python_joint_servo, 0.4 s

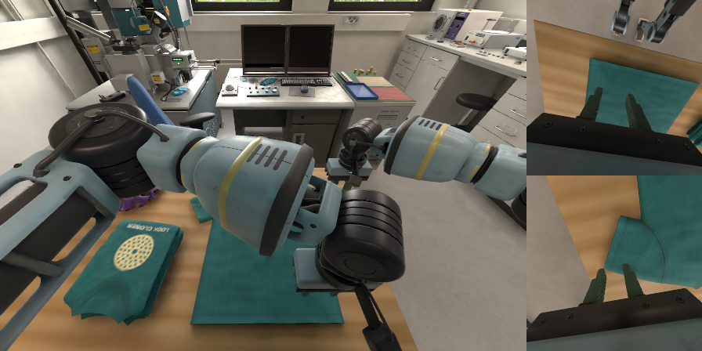R joints 113 37 -98 80 -91 80 -136, 586 -241 56, 0 0 -100, 0 100 0, 30. L joints 122 -6 -94 109 93 -84 115, 292 -102 128, 0 1 -100, 0 100 1, 42. Torso joints 407. Base. Head 0 45. Camera 195 0 516, 71 0 -70, 0 -100 0
right.servo_j([1.972, 0.641, -1.702, 1.397, -1.590, 1.402, -2.376])
right.gripper.move(0.030)
left.servo_j([2.126, -0.105, -1.644, 1.898, 1.630, -1.470, 1.999])
left.gripper.move(0.042)
torso.move(0.407)
base.move(0.000, 0.000, 0.000)
head.move(0.001, 0.781)

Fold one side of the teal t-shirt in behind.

left.servo_j([2.067, -0.212, -1.702, 1.799, 1.571, -1.436, 2.012])
left.gripper.move(0.034)
